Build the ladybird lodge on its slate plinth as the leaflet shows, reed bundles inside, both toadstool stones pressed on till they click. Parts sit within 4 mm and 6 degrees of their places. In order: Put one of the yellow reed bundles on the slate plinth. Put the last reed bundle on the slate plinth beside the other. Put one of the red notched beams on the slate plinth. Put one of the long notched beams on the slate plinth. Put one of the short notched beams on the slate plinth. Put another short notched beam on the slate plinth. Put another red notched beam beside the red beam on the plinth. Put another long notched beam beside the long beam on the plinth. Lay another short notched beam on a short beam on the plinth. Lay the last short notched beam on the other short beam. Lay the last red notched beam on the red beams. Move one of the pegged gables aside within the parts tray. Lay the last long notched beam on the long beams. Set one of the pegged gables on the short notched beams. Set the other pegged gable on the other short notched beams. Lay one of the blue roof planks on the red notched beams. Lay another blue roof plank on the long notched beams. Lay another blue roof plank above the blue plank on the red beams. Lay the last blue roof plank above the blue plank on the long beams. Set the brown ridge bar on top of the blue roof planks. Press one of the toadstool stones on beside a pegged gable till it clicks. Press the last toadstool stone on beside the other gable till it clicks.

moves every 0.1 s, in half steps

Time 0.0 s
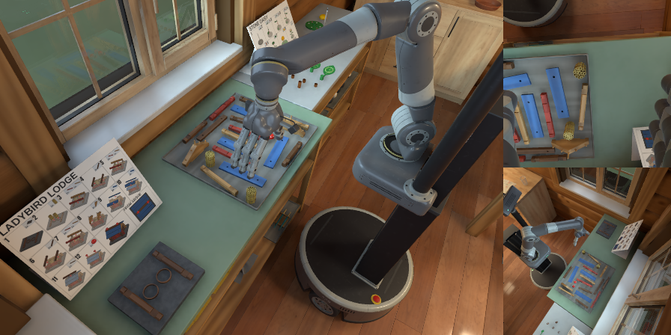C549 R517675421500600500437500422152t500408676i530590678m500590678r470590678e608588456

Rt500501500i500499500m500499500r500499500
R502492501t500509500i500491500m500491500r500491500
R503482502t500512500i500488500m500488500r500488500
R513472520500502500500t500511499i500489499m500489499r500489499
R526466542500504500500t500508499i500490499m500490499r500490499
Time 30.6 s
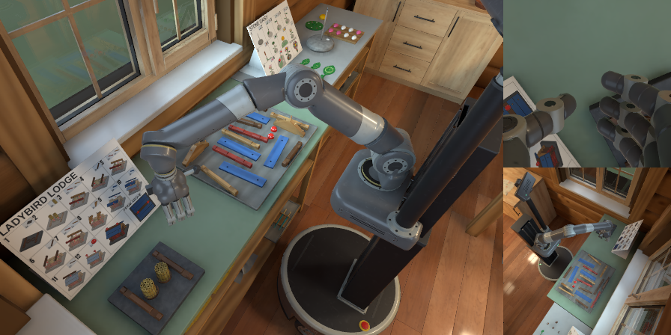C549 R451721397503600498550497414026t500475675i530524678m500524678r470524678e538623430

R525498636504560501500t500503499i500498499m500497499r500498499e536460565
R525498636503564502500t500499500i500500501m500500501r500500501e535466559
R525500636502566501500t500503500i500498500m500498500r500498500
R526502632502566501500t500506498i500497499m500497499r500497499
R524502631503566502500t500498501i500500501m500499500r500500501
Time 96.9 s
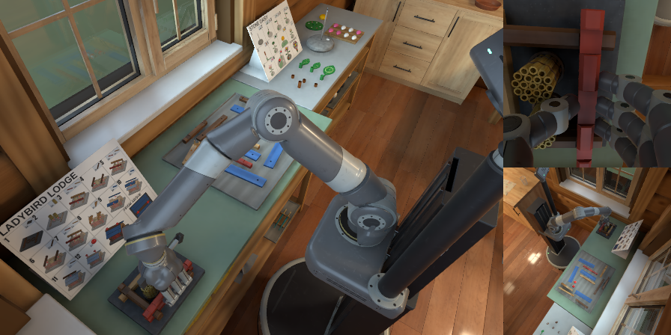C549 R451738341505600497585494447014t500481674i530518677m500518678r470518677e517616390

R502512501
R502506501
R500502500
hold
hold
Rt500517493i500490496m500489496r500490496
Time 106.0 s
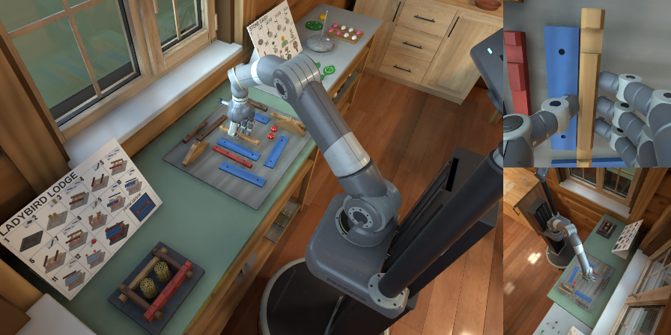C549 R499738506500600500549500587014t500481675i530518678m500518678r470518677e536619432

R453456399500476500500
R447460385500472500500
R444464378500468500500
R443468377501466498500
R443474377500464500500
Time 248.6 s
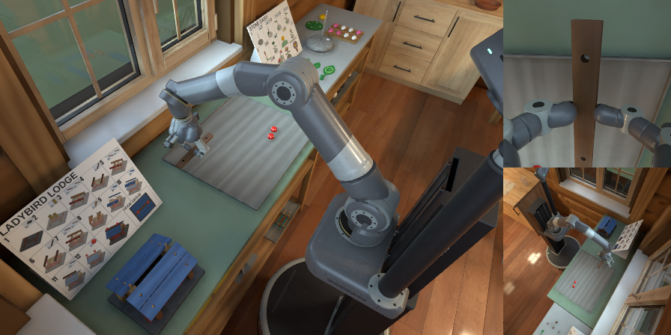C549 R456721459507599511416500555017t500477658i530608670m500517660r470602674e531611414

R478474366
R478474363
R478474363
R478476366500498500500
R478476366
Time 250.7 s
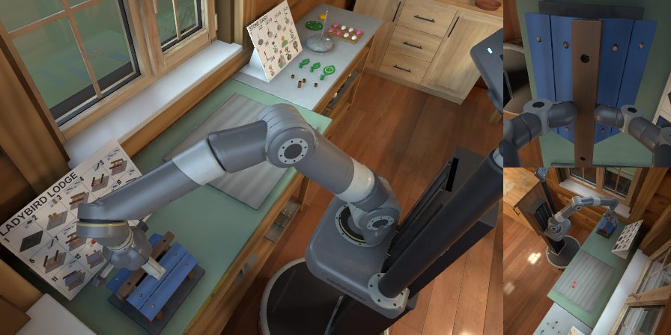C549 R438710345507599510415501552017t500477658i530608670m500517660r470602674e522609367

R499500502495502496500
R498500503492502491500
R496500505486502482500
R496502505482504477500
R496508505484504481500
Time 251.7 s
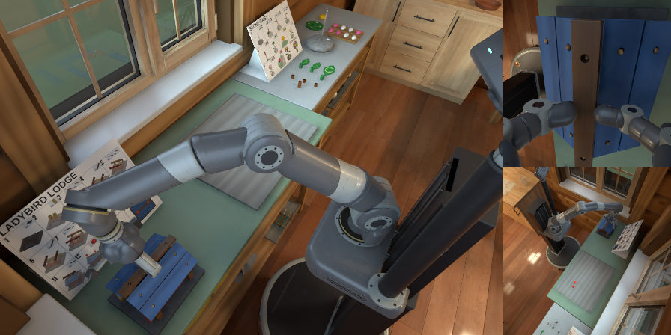C549 R438715346524597496418523553017t500477658i530608670m500517660r470602674e513619372

R499516502
R502512501
R502506501
hold
R500500500t500506496i500499500m500493497r500506496
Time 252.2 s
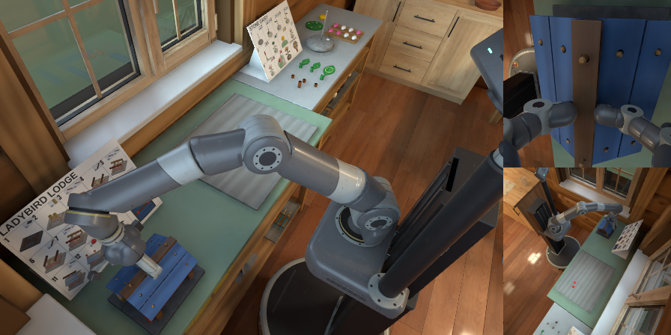C549 R438717346524597496418523553017t500477658i530608670m500517660r470602674e512620372

hold
Rt500505497i500501499m500494497r500505497
Rt500501499m500498499r500501499
Rt500499500m500501500r500499500
Rt500497500i500505497m500502500
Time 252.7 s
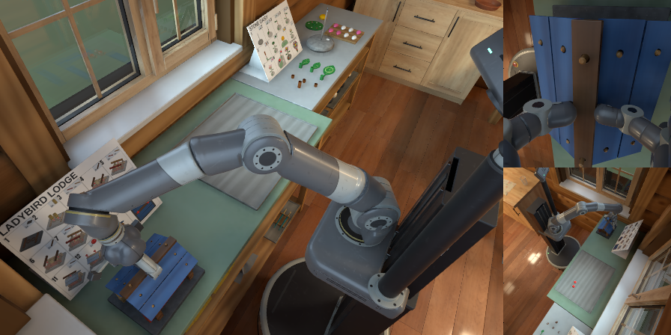C549 R438717346524597496418523553018t500477658i530603673m500518660r470599676e512620372

Rt500496500m500504500r500502499
Rt500495500m500505500
Rt500495500i500508494m500507500r500513492
Ri500511492m500506500r500517489
Rt500498500i500509494r500512491
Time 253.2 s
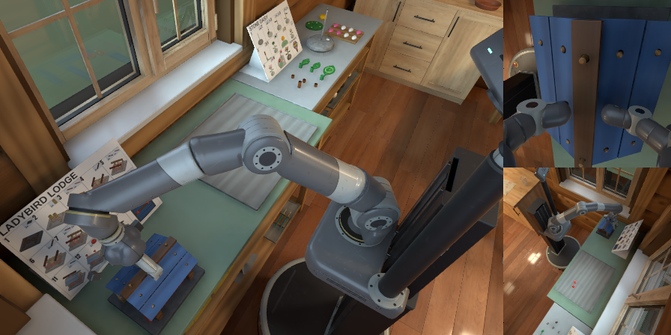C549 R438717346524597496418523553031t500471658i530612668m500526660r470609669e512620372

Ri500514488r500515488
Ri500509492
Ri500508493
Rr500507495
Rr500505496
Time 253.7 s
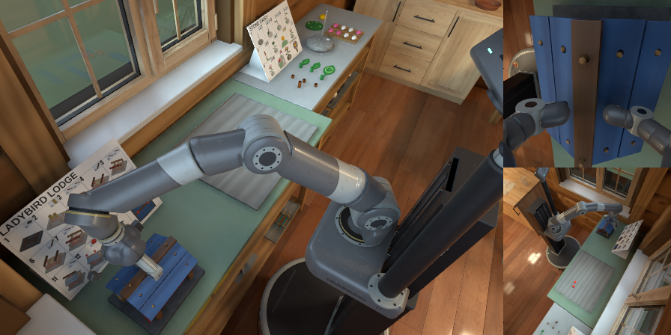C549 R438717346524597496418523553033t500470658i530624658m500527660r470619662e512620372

Ri500501499r500505496
R500498500t500497500m500504500r500505495
R500488500
R500476503r500503497
R509468514r500503497
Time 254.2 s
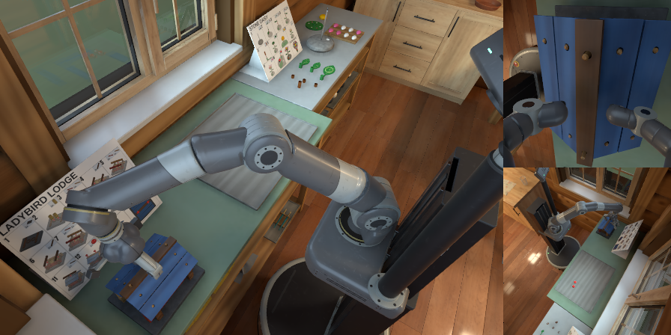C549 R438714346524597496418522553039t500468658i530624657m500530660r470620661e513619372

R520466533501504498500r500503497
R536472562503512500500r500503497
R548482589504518501500r500503497
R561490609507526500500r500503497
R568498619509532502500r500506494
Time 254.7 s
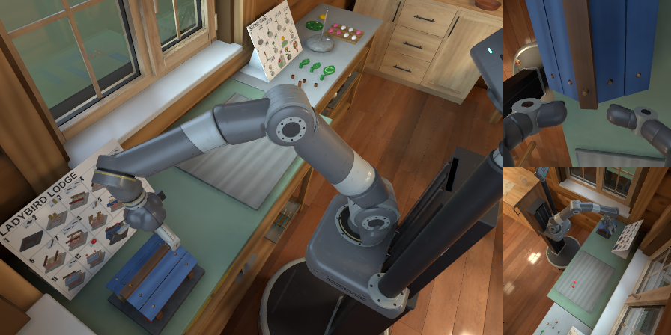C549 R450709368523597496428519567040t500467658i530624657m500531660r470618663e524607380

R570504623509536502500r500507494
R569506625510538500500
R567508623512540501500r500504497
R568510622512542501500r500503497
R571512621510544503500
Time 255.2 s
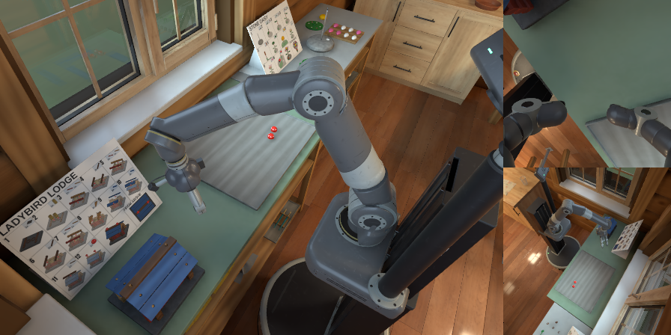C549 R469711402519598497459511591040t500467658i530624657m500531660r470624658e540596388

R568514622510546503500
R568514622510548503500
R567516621510548503500
R568518622510548503500
R568518622510550503500e520498533
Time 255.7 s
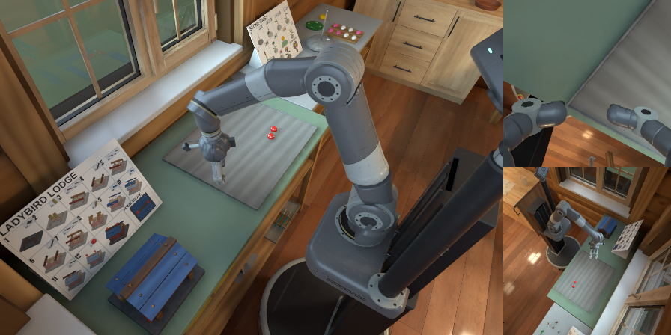C549 R488716436515599498504501600040t500467658i530624657m500531660r470625657e548592395

R570518620510550503500
R570520620509550504500
R568522622509548504500
R568522622509548504500
R567524621509548504500
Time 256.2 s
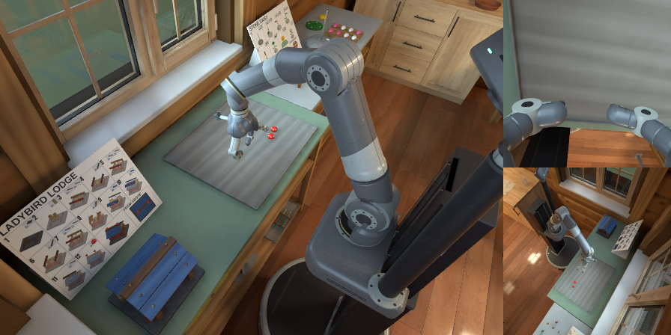C549 R507722470510599499550495586040t500467658i530624657m500531660r470625657e550595406

R568524619508546503500
R567524621506544505500
R568526622506544505500
R570530620506542505500
R566532618506538505500
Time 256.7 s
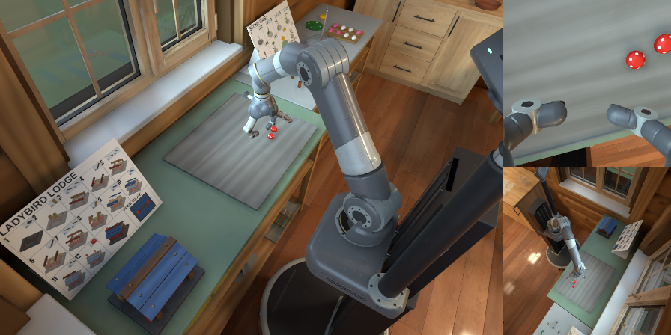C549 R525729503507600500581494558040t500467658i530624657m500531660r470625656e548604424

R565532617505536504500
R563534613505532504500e515556576
R555536597505524504500
R542534574505518504500
R524528548503510502500
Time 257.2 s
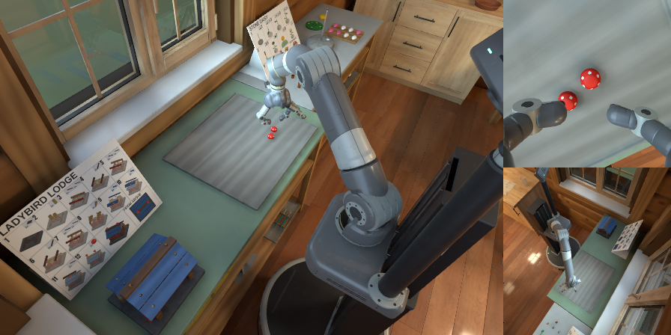C549 R540739529504600501593496536040t500467658i530624657m500531660r470625656e551619443

R511520526
R503510510
R500504500503500500500
hold
hold
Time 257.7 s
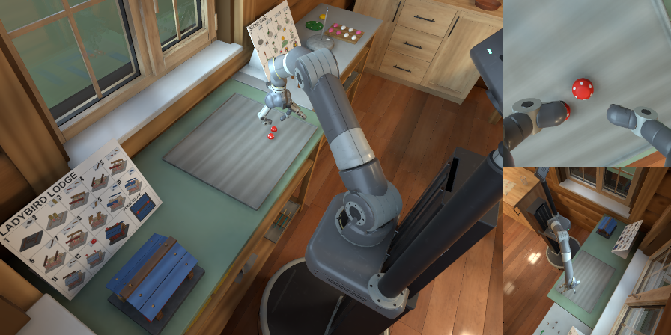C549 R541741531504600502593495536040t500467658i530624657m500531660r470625656e552622446

R498510499
R497524500499500502500
R494542501
R496550502
R496544499
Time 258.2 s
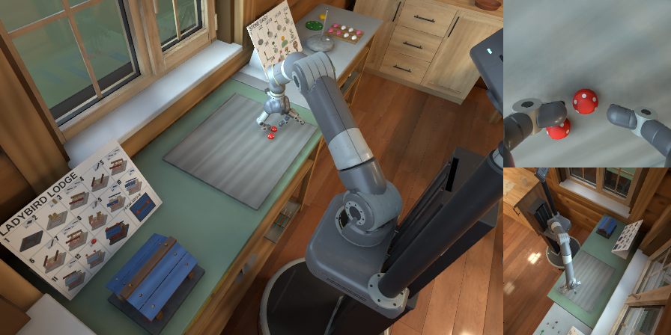C549 R540750531504600501593496536040t500467658i530624657m500531660r470625656e551626448

R498528499
hold
R500502500
hold
Rt500505500m500496500
Rt500512500m500488500
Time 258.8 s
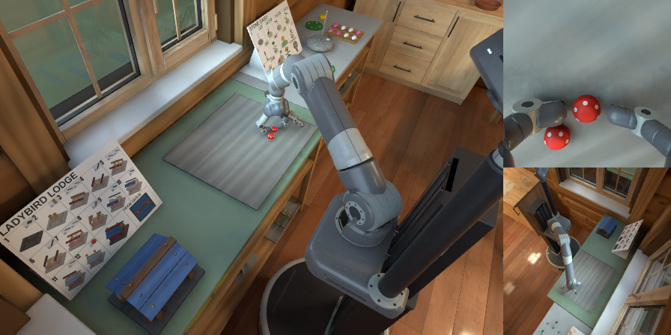C549 R540753531504600501593496536039t500468658i530624657m500530660r470625656e550628449

Rt500512500
Rt500501500i500500501m500499500r500499501
Rt500501499i500496504m500497498r500495504
Rt500503497i500493506m500492495r500493506
Rt500506497i500493506m500489495r500493506
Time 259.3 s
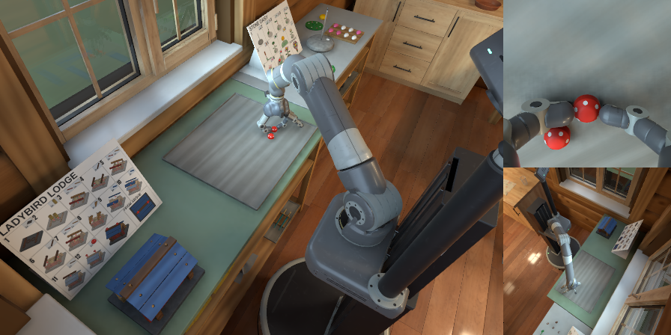C549 R540753531504600501593496536023t500475657i530621660m500522659r470621660e550628449

Rt500504498i500492506m500494498r500492506
Rt500503499i500492506m500497500r500492506
Rr500493505
Rt500502499i500496503r500495503
R500500500
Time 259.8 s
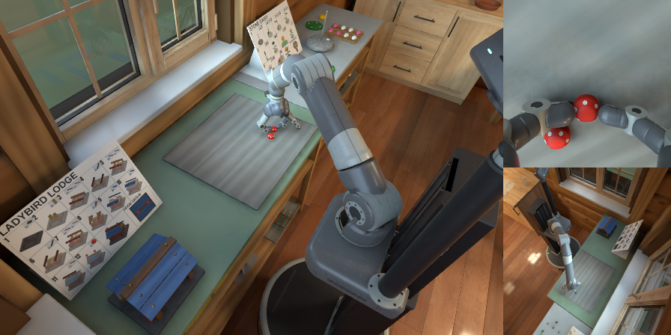C549 R540753531504600501593496536022t500476657i530611668m500521659r470611668e550628449

R498490499i500500499r500501500
R498478496
R492466484t500503499i500501499m500496498r500501499
R484458468500498500500t500504499i500500501m500495498r500501499
R466452442500490500500i500498502m500494498r500501499
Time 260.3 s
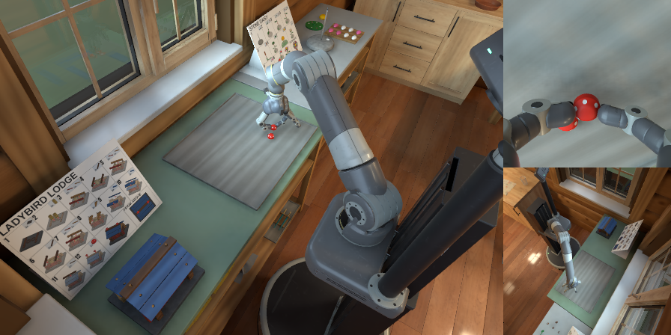C549 R538746527503600502593496536022t500476657i530612667m500521659r470611668e550622445

R451452415498480499500t500505498i500495503m500493497r500496502
R441454395498472499500t500506498i500498501m500492497r500495503
R437456385497468500500i500497502m500491496r500494504
R435460381497466500500t500507497i500495503m500490495r500493504
R432464381497464500500e509448429
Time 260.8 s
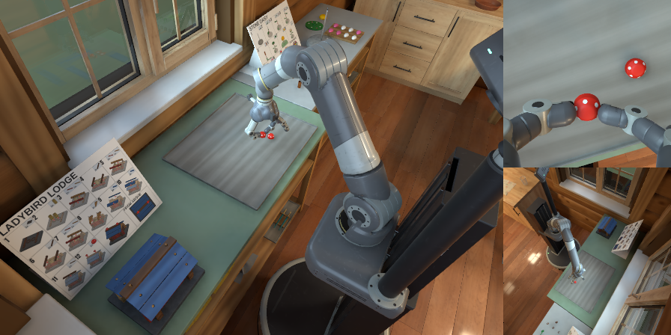C549 R522734499502600502581497559021t500477658i530607671m500521660r470606671e549604424

R432468381498462499500t500507497i500495503m500488495r500494503e511454433
R432468381498460499500i500495503m500488494r500494503
R432470378497458500500i500495502r500494503
R433472379497456500500
R434472382497454500500t500508496i500497501r500497501
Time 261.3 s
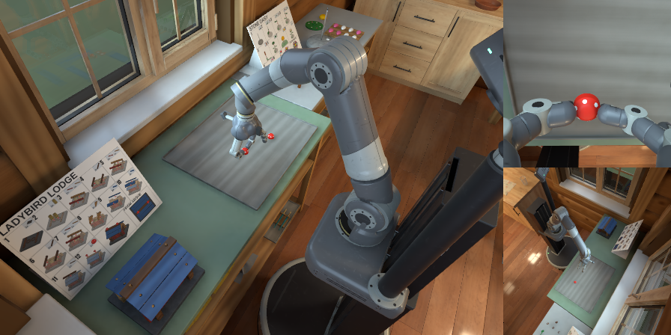C549 R504725466501600503552497585021t500477658i530598675m500521660r470597675e552593406

R432472381497454500500i500497501r500498501
R433474379497454500500
R433476379498454499500
R433476379498454499500
R432476381497454500500
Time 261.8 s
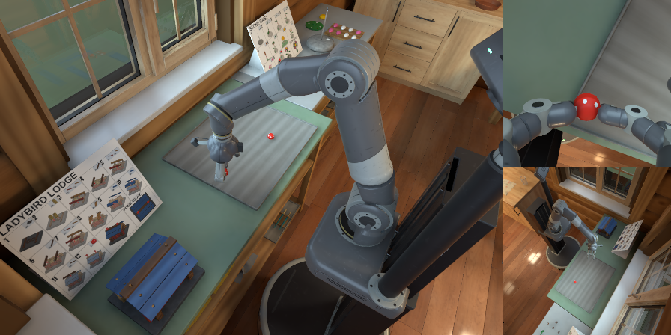C549 R486718433500600503510497599021t500477658i530595676m500521660r470595676e554589393

R433478379499452502500
R433478379499452502500
R432480378499454502500
R430480380500456500500
R433482379500456500500
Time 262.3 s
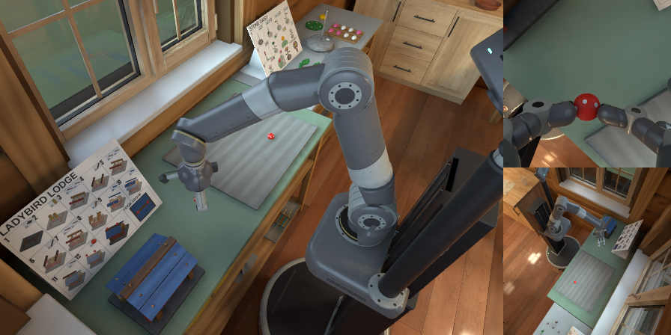C549 R467712400499600503466497594021t500477658i530595676m500521660r470595676e550590385

R433482379499456502500
R433484379499460502500
R430484380500462500500
R432486378500462500500
R432488378499464502500
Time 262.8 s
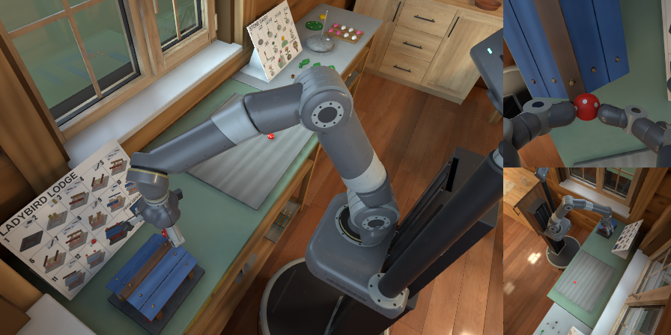C549 R448708366498600502432497574021t500477658i530595676m500521660r470595676e538596378

R434490382500468503500
R437494385500470503500
R446502399499476502500
R456506419499482502500
R470510450500490503500
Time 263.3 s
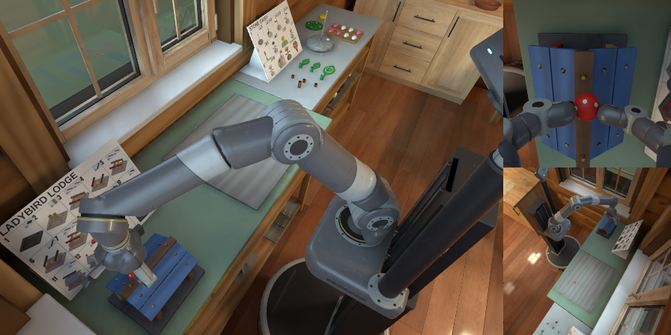C549 R432707337497600502416497554021t500477658i530595676m500521660r470595676e523608367

R485512474
R494508491499500502500
hold
hold
hold
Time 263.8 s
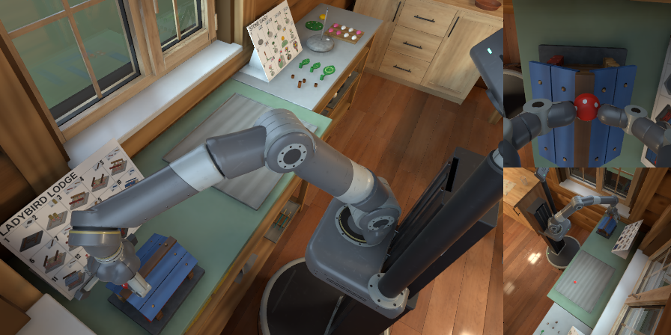C549 R430709333496600502415496553021t500477658i530595676m500521660r470595676e521610365

R502508501498500499500
R503516502496498499500
R503520502496498499500
R503516502498500499500
R502516501
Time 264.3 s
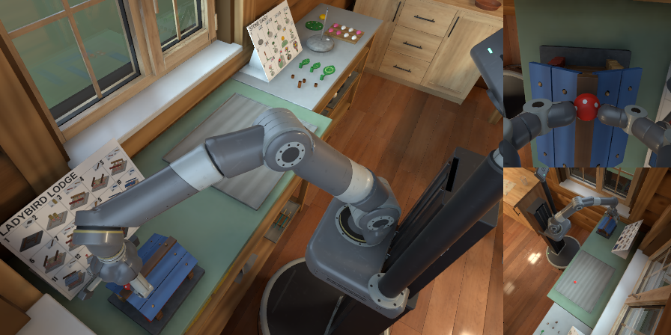C549 R431712334497600500415498552021t500477658i530595676m500521660r470595676e520611366

R500516500e492506507
R500514500
R499520502
R499524502
R500526503
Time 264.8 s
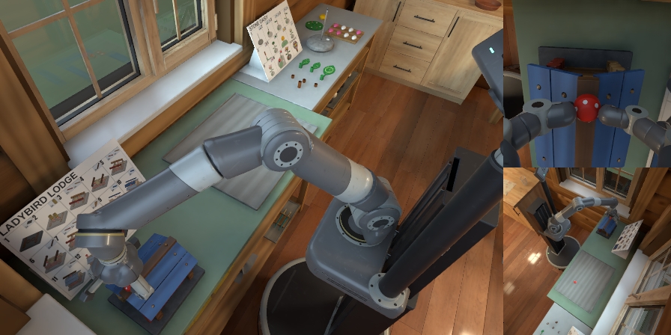C549 R431714333497600500415498552022t500477657i530595676m500522659r470595676e519612367

hold
R500524503
hold
hold
hold
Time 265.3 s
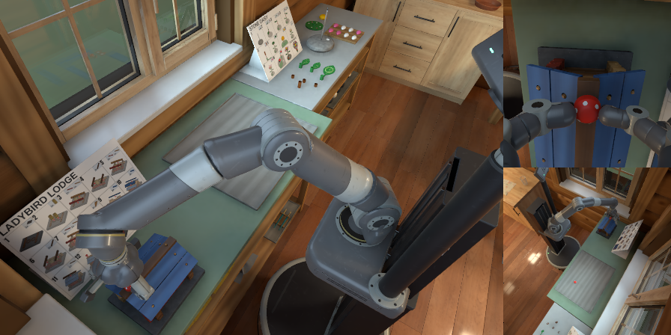C549 R431715333497600500415497552022t500477656i530595676m500522658r470595676e519612367

R500510503
R500502503t500506499m500490498
R500502503t500502499m500497499
Rt500499499m500501499
Rt500498499m500502499
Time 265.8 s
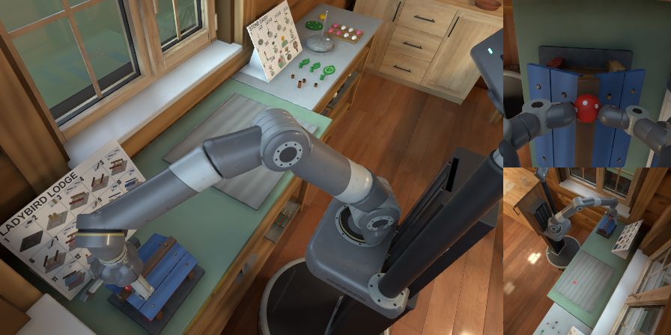C549 R431714333497600500415498552022t500476657i530595676m500522658r470595676e520612367

Rt500496500m500504500
Rt500495501m500504501
hold
Rt500497500i500507497r500507497
Rt500498500i500516492m500502501r500517491
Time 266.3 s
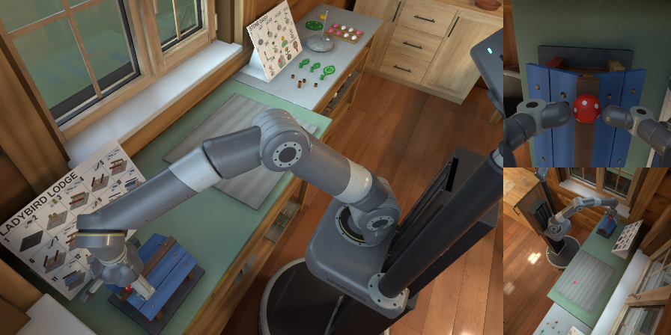C549 R431715334498600500415498552031t500472657i530597675m500526658r470596676e519612367

Rt500498501i500517490r500519489
Ri500516489m500502501r500516489
Ri500514489r500513490
Ri500511492m500501501r500510492
Ri500507495r500507494
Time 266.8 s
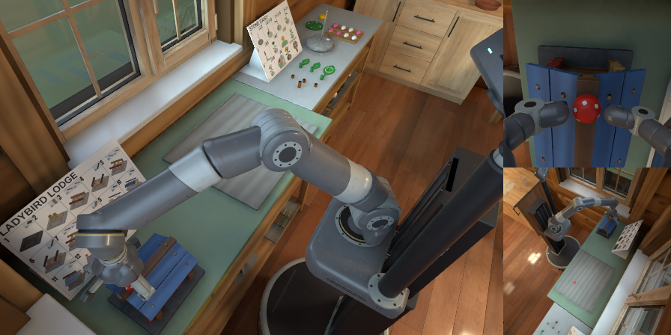C549 R431715334497600500415498552035t500470658i530623659m500528660r470622660e519612367

Ri500503497r500504497
R500498500i500501499r500502498
R500486500i500501499
R500474503t500498500i500504496m500502500
R509468514
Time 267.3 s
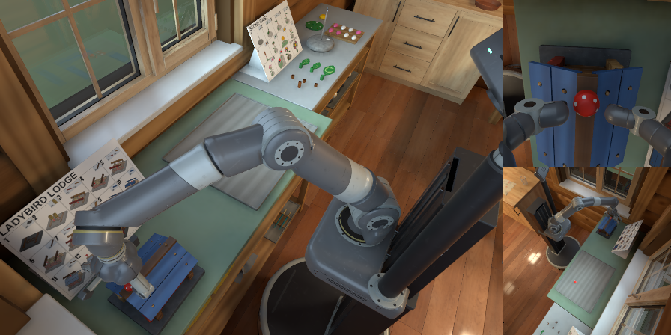C549 R431711334497600500415498552037t500469658i530622659m500529660r470624657e520611367

R519468534500502500500
R536474565500506500500i500503498
R553484590500510500500
R563494610500514497500
R568500619500518497500
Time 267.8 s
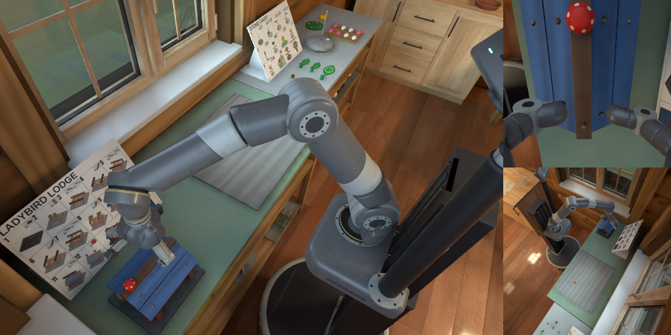C549 R442707353497600500419498558039t500468658i530624657m500530660r470624657e532600376

R570506623501520498500
R571508621501522498500
R570512623501522498500
R570514623501524498500
R570514623501524498500
